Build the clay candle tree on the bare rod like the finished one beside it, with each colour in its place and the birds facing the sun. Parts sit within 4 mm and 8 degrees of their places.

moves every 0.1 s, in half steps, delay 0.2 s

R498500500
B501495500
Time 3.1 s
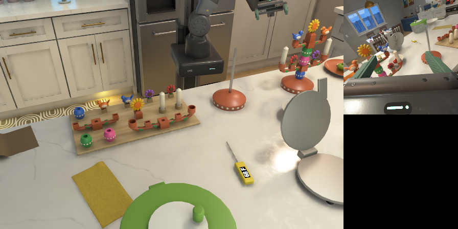C537 R610607579483508402405526519110e562533643

B505482500
B509467500
R490498494 B511459500
B510461500
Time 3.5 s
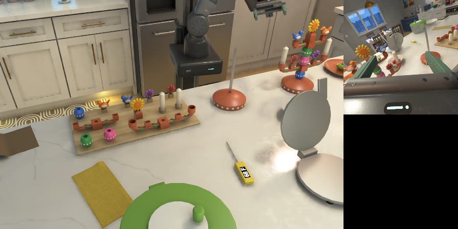C537 R604607577483508402405526519110e555533640

B507472500
hold
hold
hold
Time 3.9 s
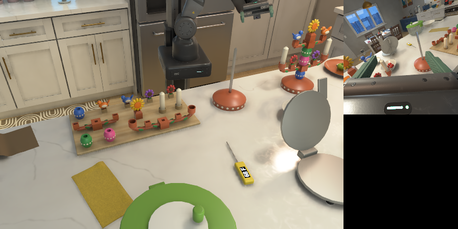C537 R590607570483508402405526519110e544533634

hold
hold
hold
hold
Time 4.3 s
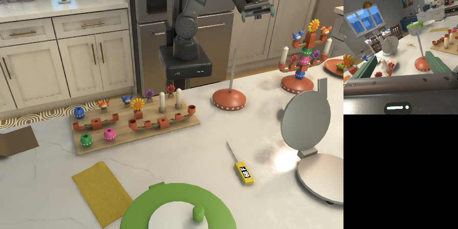C537 R592607571483508402405526519110e545533635

hold
R480496484508508498500
R461494463518518496500
R437494445532530493500
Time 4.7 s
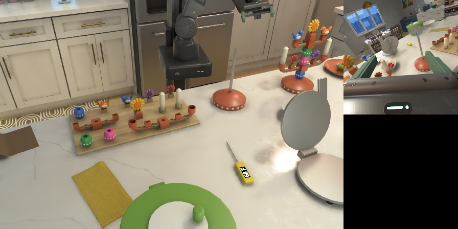C537 R591607570481510402406526521110e543533634

R420500434540540487500
R410504432544548481500
R408508434547552477500
R407510440547556473500
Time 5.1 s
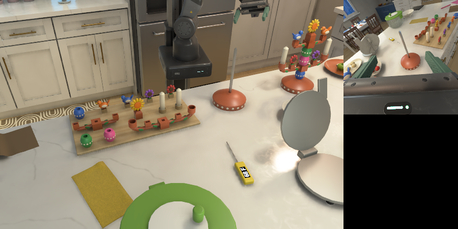C537 R575607556457539418419523553110e533531632

R407512444545560469500
R409514448539564465500
R413514452533568463500
R415514454527570463500
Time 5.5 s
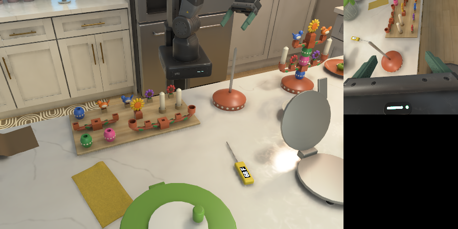C537 R555609544443571460455514588110e531531627

R417514456523572463496
R419516458517576464500
R421516458511578466491
R423516458505578470500
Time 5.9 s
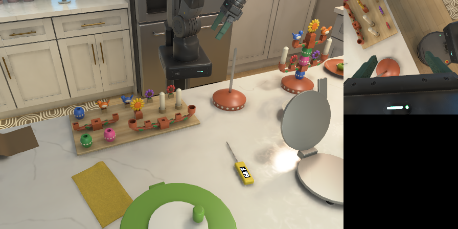C537 R538613534456590503511502599107e532533614

R421514458501578474496
R421516458498580480500
R421518458496582484496
R419520460496584490500
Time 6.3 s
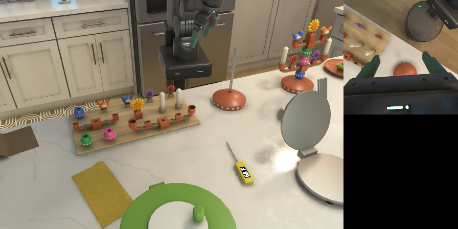C537 R521616524485596523565492576097e526536600

R417520462498584494495
R417520462500582498500
R415522462502582502496
R415524464506584502500
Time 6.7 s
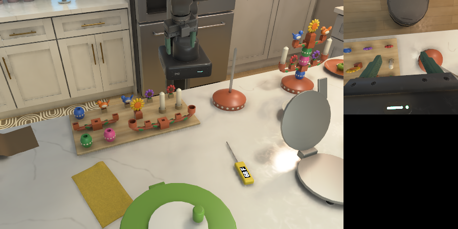C537 R503621515506597525597488523088e517541588

R413526466508584502495
R413528468512582502500
R413528468514582500495
R413530468516582496500
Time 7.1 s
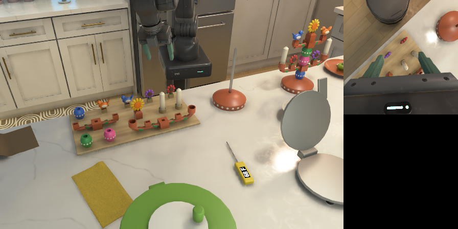C537 R484627507520595523591490461079e506548577

R411532468516582494496
R411534468516582490500
R411534470514580486500
R409536470512580482500
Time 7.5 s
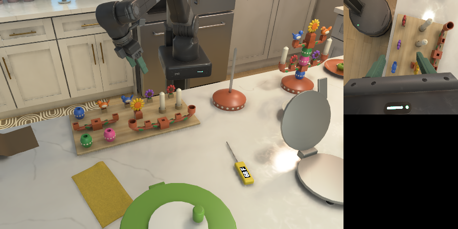C537 R464634499538591517551496414070e490560567

R409538468508578480500
R409540466504574480500
R409540466500572480500
R407542464496568480500
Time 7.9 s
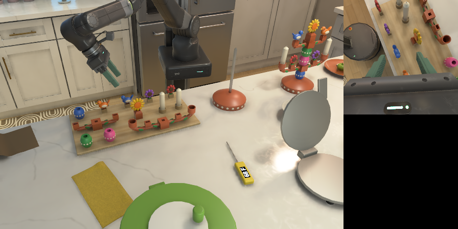C537 R444643491555584497495500400070e472574563

R405544464492564482500
R407546462490560484500
R413544462488556486500
R431536468490542492500
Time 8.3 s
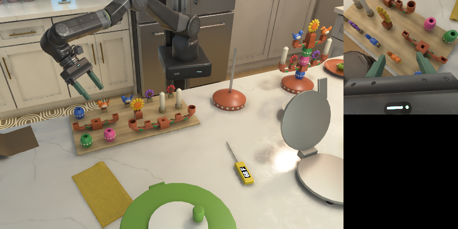C537 R423653483558574466448501414070e457586564

R452526479492528496500
R478512487496514498500
hold
hold
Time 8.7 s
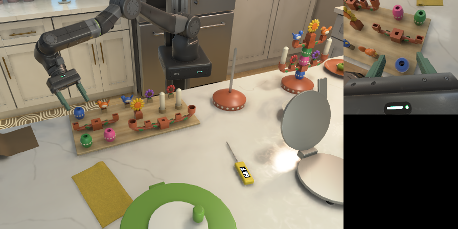C537 R411659477552569450430501428070e451592565

R502496502
hold
R502502504498500500488
R502522504
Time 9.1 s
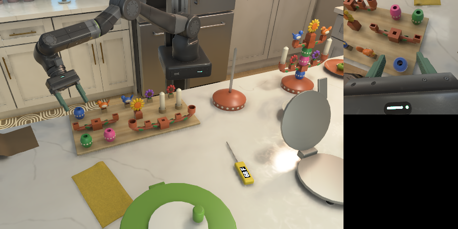C537 R411659477552569450430501428070e451592565

R504542506500500502500
R504550506
R502544504
R502526502
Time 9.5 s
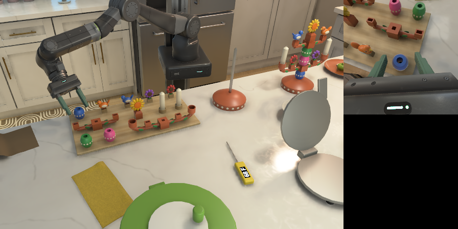C537 R412667478551570450430500428058e450594564

R502506502
hold
R502496504500500500460
R502498502500500500460
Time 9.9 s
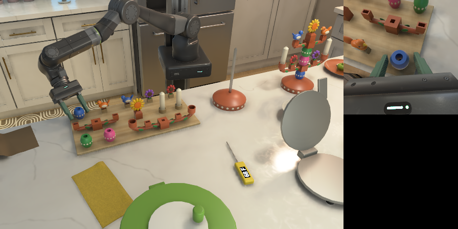C537 R412671478551570450430500428058e450596564

R502498502500500500460
hold
R502498502500500500460
hold
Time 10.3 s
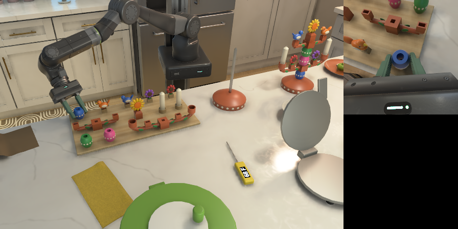C537 R412671478552570450430500428040e450596564

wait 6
R504496504
hold
hold
hold
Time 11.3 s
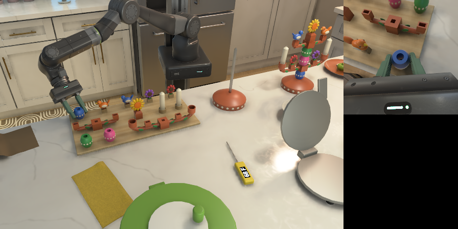C537 R412671478552570450430500428040e450596564

R502472504
R506446504
R522426509
R542418513
R562418521500496500500
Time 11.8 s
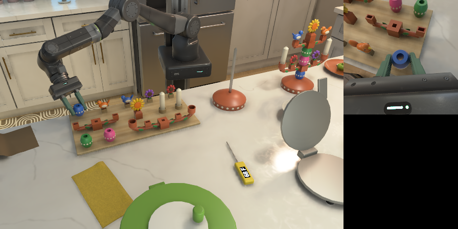C537 R413663478551570450430500428040e452589566

R577426526500494500500
R589436528500494500500
R595444528500494500500
R597452530500494498500
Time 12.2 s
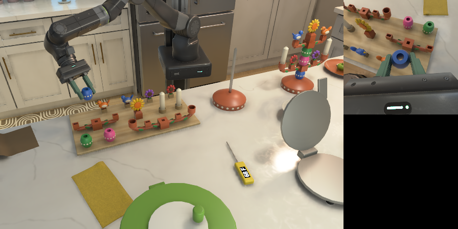C537 R427647482552570451432500427040e463570572

R599456530500494498500
R599458530500494500500
R601460532500492500500
R603462532500492500500
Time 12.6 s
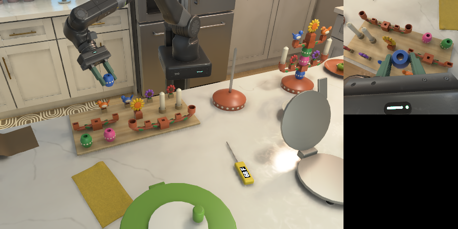C537 R448637489555569453435500424040e477555580

R603464530500494500500
R601464530500496500500
R601466530500496498500
R601466530500496498500
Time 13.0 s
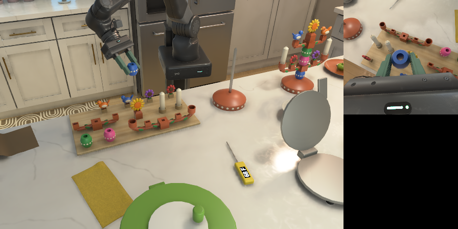C537 R470630495557569455438500421040e490545589

R601466530
R603464530500498500500
R603464530
R601464530
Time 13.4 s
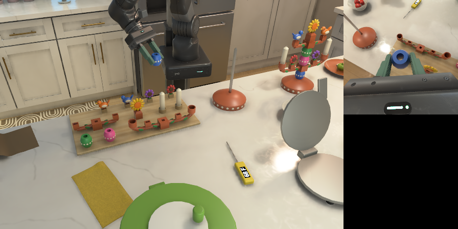C537 R492622501558569457440500420040e503537600

R599462528
R601462528
R601464528
R601464528
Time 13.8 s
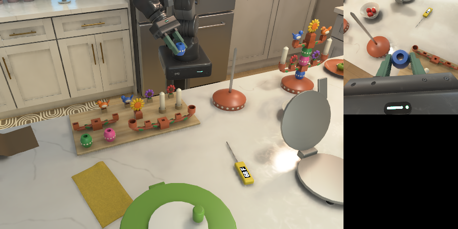C537 R514615507558569457440500420040e512532613

R601466528
R601474528
R597482526
R580494520
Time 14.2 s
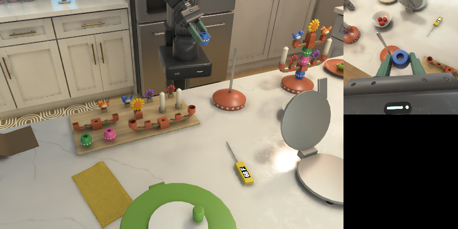C537 R536608513558569457440500420040e518530625

R556502515
R528504509
hold
hold
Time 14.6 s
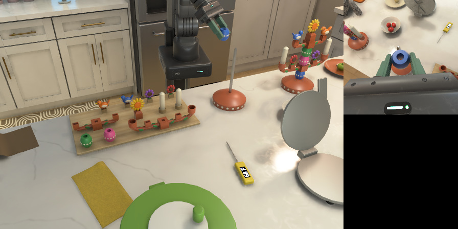C537 R552607517558569457440500420040e519530629

hold
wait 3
R498500500
hold
hold
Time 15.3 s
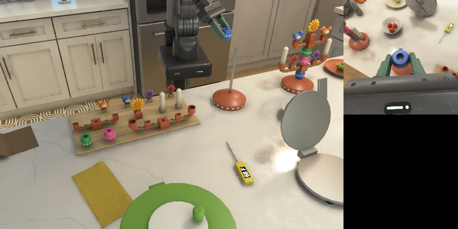C537 R552607517558569457440500420040e519530629

hold
R518498488
R535498475
R541502471
R537506475
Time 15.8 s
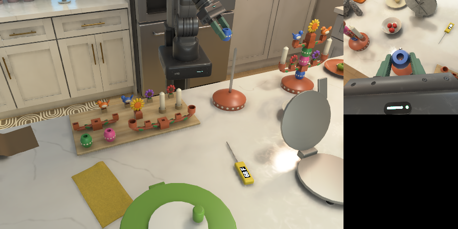C537 R554607515558569457440500420040e520530626

R524512483
R512520492
R504522498
R500526502
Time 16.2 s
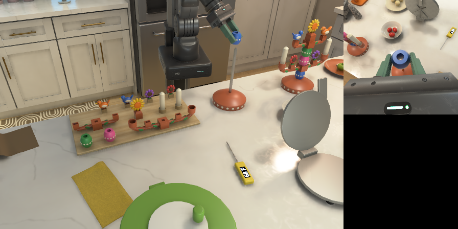C537 R561609510558569457440500420040e521531621

R500530502
R500538502
R500558502
R500576502
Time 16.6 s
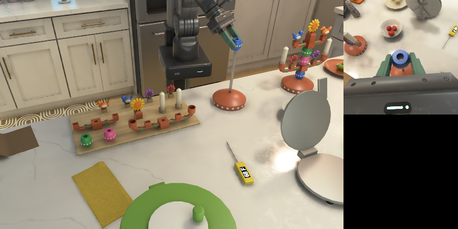C537 R561616510558569457440500420040e522531618

R498586500
R498586500
R498586502
R500586504
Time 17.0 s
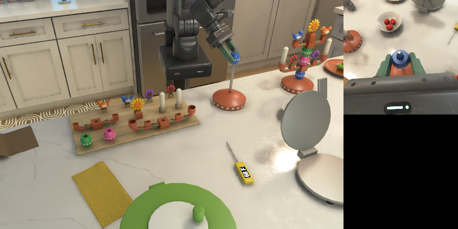C537 R561633510558569457440500420040e523534607

R500586502
R498584502
R498572502
R500554502
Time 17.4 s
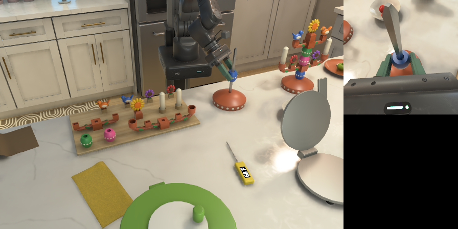C537 R561652510558569457440500420040e525539593

R500528504
R498508504
hold
hold
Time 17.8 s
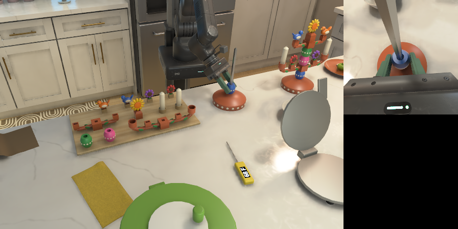C537 R561662510558569457440500420040e525542587

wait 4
R500496504
hold
hold
R498498502
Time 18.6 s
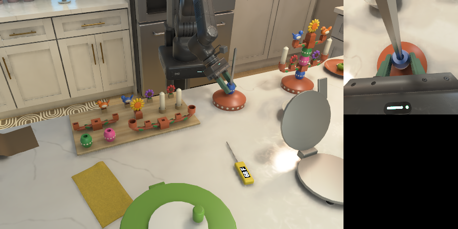C537 R561662510558569457440500420040e525542587

R498498502500500500518
hold
hold
hold
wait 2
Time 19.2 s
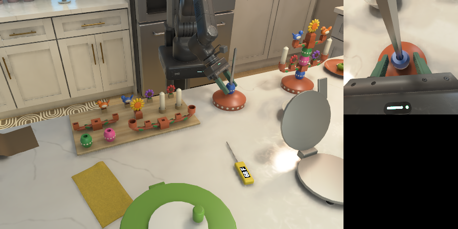C537 R561661510558569457440500420058e525542588

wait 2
R488482512
R473464523500496502500
R461452533506472510500
R457450535511444522500
R453452527511430530500
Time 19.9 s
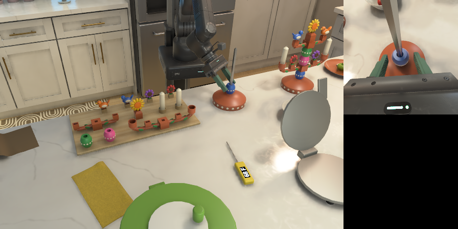C537 R557657513559570459443500418058e523539594

R452456517509426532500
R452462503505426532500
R452468491501424532500
R454474481495422530500
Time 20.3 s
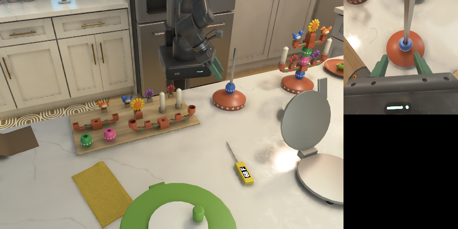C537 R547646518554584494491499400058e522539594

R457478473493424526500
R459484467489424522500
R459492465488422520500
R461496463488422516500
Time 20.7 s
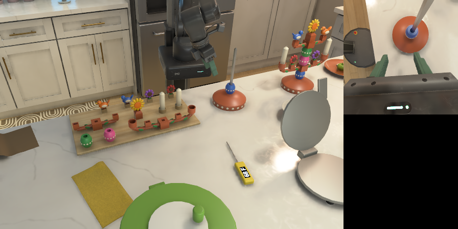C537 R537641513531594516547499412058e524543585

R463498461488422512503
R463502461490420506500
R463504461492420504500
R463506461496420502500
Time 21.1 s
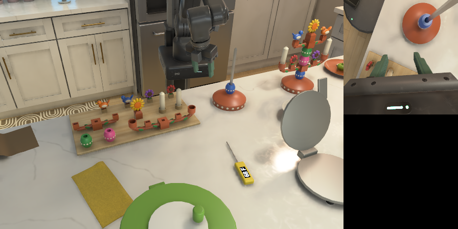C537 R529640504511598519588499453058e526548578

R465508463498420502504
R465510463502420502500
R465510465506420502500
R463514465510420504500
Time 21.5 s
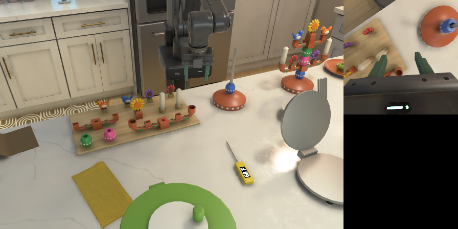C537 R521642495498598520599500512063e527553570

R463516465512420508500
R461516465514422512500
R459518465514422516500
R457518463514422518500
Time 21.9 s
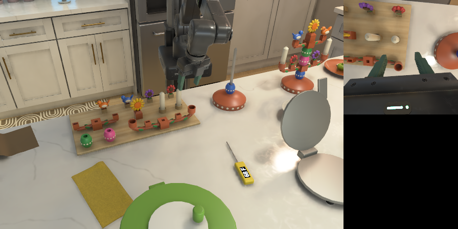C537 R512645487481596522575500566063e528561561

R457520461511424522500
R455522459507424526500
R453522457503424528500
R451526453499426530500
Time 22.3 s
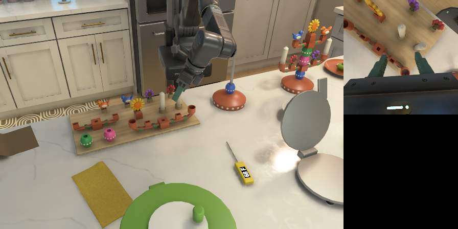C537 R503650478457589513527499596063e530566557

R451528453495430530500
R459526461495444524500
R469518473496460516500
R482510488496480506500
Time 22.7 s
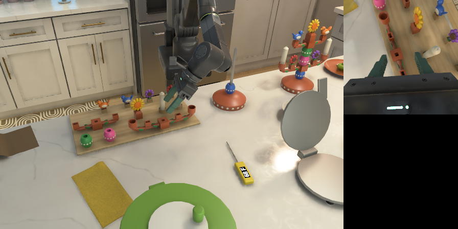C537 R493656468439578485475499597063e529566557

R496502498
R502498502498500500500
hold
hold
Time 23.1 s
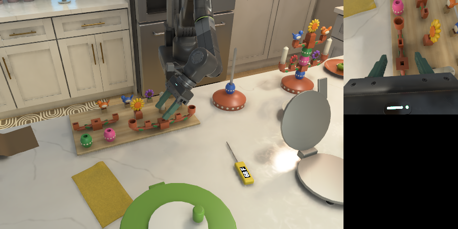C537 R489658465438575475462499593063e527565557

R500516504500500500490
R502534506
R502544504
R500542502
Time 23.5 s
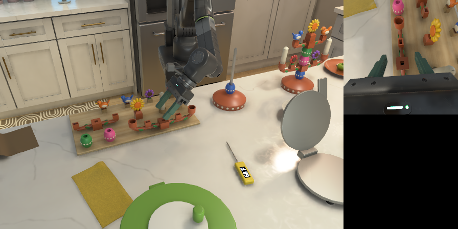C537 R490660465438574475462499593063e527567556

R500538502
R500532502
R500516502
hold
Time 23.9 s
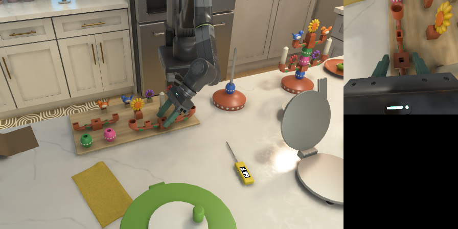C537 R490670465438574475462499593053e528571552

hold
R500498504498500500460
R500498502498500500460
R500498502500500500460
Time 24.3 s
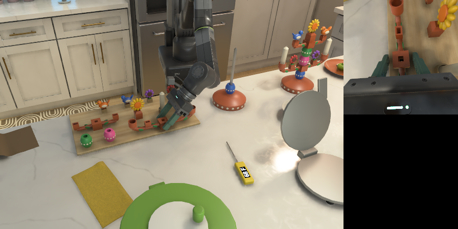C537 R490671465438574475462500593053e527571552

hold
R500500502500500500460
R502498502500500500490
R500498502500500500490
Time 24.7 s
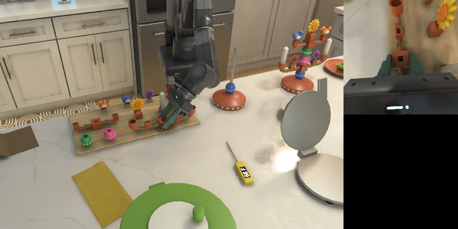C537 R490671465438574475462500593034e527571552

R500498502500500500490
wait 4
R502486502
R504472504
R516456508
R530442515
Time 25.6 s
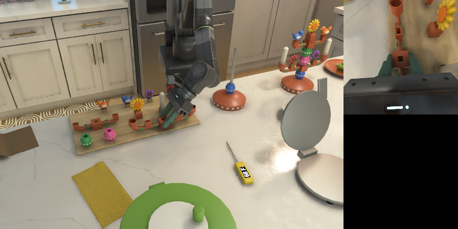C537 R490668466438574475462500593034e528570553

R544428519
R553420523
R561418527
R563420529
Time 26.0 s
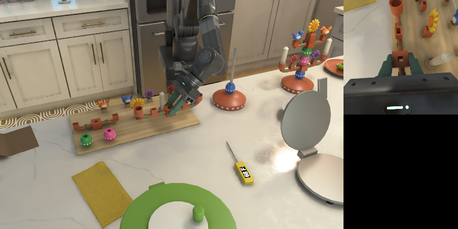C537 R499654469438574475462500593034e532562561

R565422530
R567424530
R571428532
R573430532
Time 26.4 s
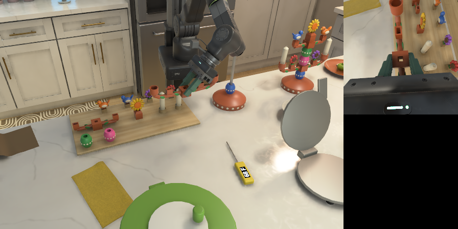C537 R513638475438574475462500593034e537554571

R575434532
R575438534
R577440534
R579444536
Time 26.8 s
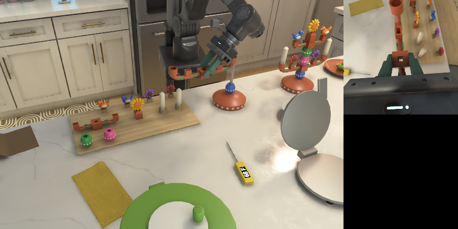C537 R529623482438574475462500593034e543549580

R583450538
R585454538
R585460538
R581468538
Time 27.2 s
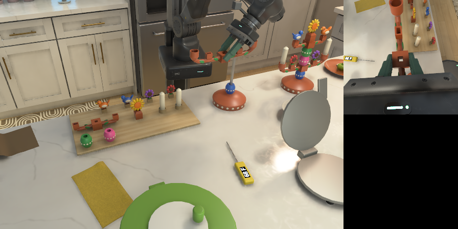C537 R548612490438574475462500593034e549547586

R565478534
R543488525
R520494512
hold
